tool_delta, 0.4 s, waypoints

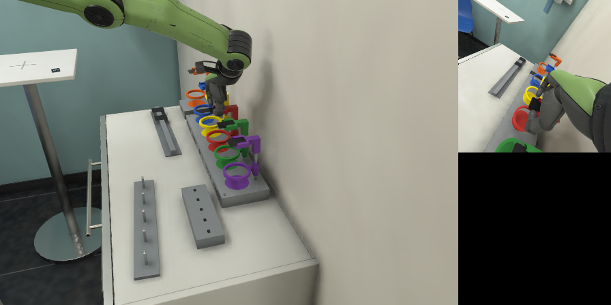R -43 456 909, -7 100 -2, -28 0 96, 22, tips 17 21 106, 17 72 107, 6 43 72, -10 40 64. Base. Camera 602, 0 54 84, 100 0 0

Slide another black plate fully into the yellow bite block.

R504499498501502498499t500501500i500500500m500500502r500500502 B500500500
